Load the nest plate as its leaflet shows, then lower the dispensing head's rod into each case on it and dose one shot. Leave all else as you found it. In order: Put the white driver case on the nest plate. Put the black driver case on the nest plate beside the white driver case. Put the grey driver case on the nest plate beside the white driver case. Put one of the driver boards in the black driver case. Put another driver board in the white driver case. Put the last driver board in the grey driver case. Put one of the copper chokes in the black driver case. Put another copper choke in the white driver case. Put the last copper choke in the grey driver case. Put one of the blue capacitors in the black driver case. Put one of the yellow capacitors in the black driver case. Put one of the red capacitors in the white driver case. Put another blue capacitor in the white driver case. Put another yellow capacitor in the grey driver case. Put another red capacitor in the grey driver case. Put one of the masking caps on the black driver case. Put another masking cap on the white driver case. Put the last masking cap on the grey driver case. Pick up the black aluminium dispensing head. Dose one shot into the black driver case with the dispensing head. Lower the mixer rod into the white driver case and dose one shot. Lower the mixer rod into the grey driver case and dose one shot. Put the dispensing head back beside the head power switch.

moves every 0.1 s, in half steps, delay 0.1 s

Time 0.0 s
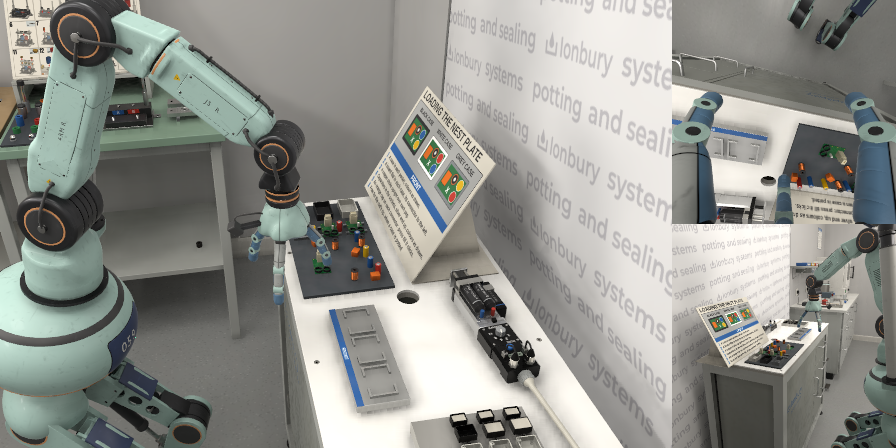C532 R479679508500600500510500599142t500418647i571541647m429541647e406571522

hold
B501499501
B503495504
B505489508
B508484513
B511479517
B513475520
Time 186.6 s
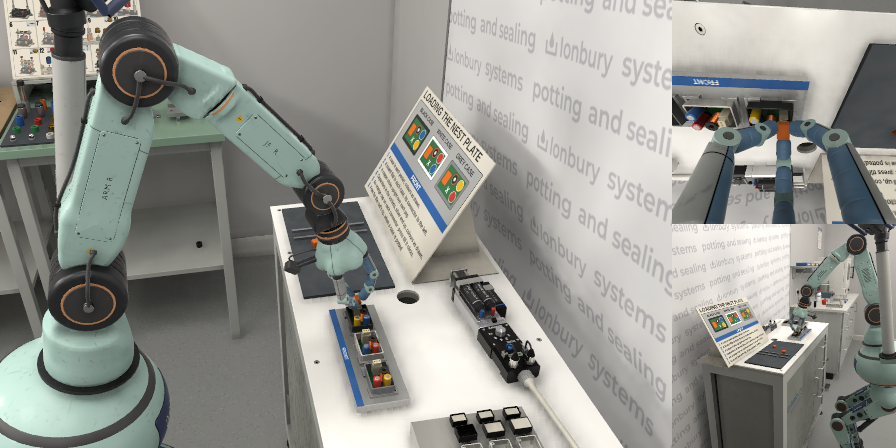C532 R511690502527596506526487596012t500484646i512507647m489506646e434570479

R506504502
R511502502498500503500
R509500501498500511500
R504500501496500517500
R504502501495500518500i492492495m503498498
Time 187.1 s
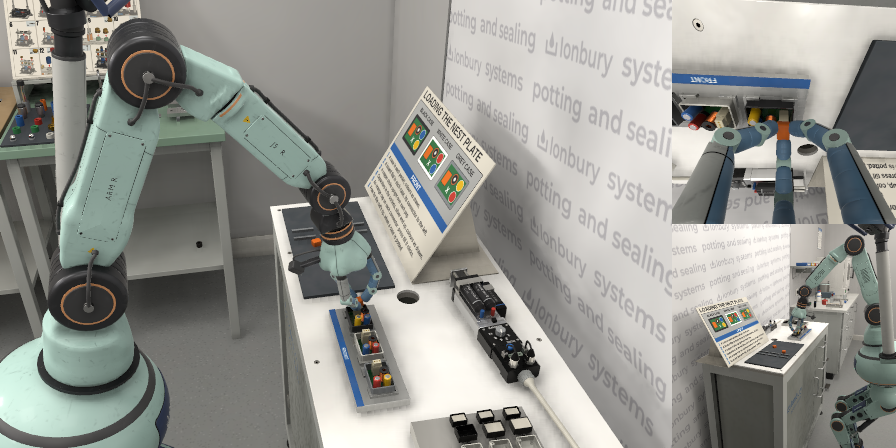C532 R512691502523597505527489596012t500484646i512507647m489506646e437572480

R503502502496500517500
R503502502498500518500
R504502501497500519500
R504502501497500519500t500508496m504497498
R502502501498500513500
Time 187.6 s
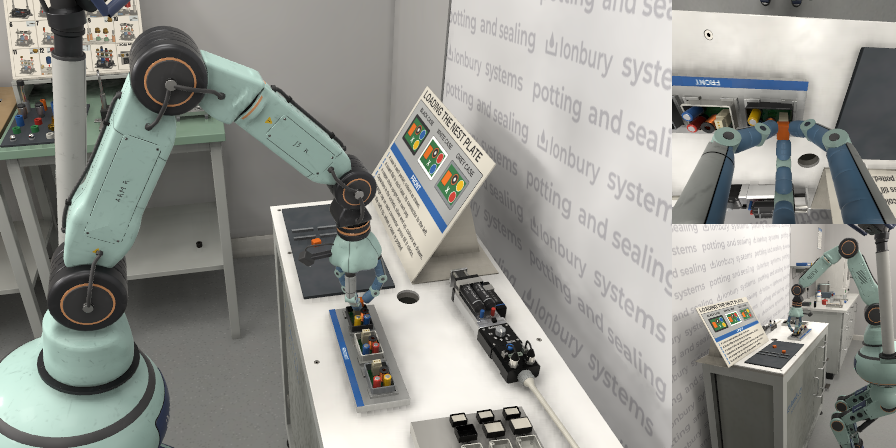C532 R513692502506600501528497596013t500484646i512507647m488506646e444575482

R500504500498500506500
hold
Rt500508496i491491494m505497498
hold
Rt500509496
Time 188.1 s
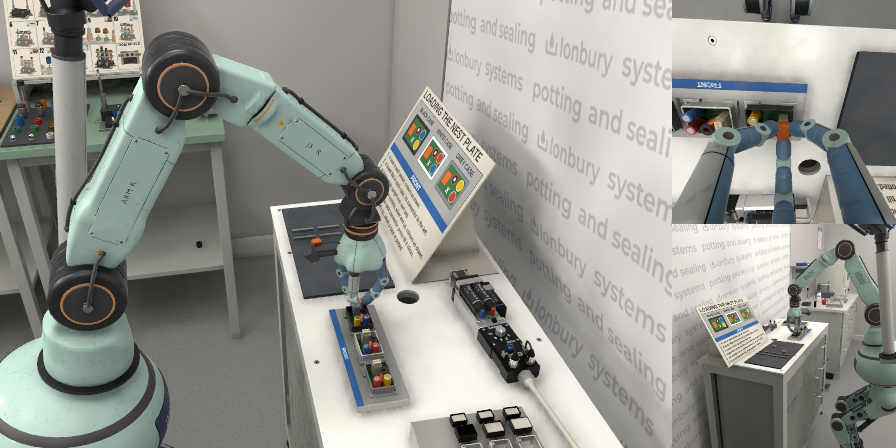C532 R513692502500600500528500596012t500484646i512507647m488506646e447577483

hold
Ri490491494m506497497
hold
R500502500m506496497
Rt501510496
R500504500
R500506500
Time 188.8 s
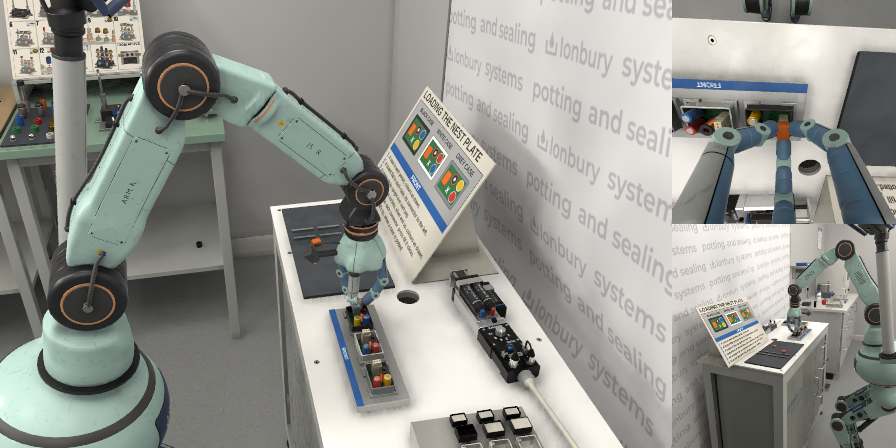C532 R513692502500600500528500596012t500484646i512507647m489506646e447577483

hold
R498506499
hold
R500508500
hold
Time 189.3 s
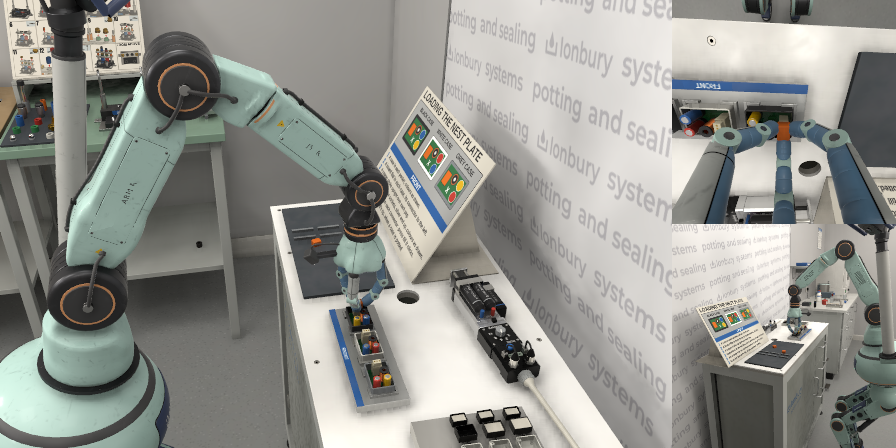C532 R513693502500600500528500596012t500485646i512508647m489506646e447577483

hold
hold
hold
R500500500
hold
hold
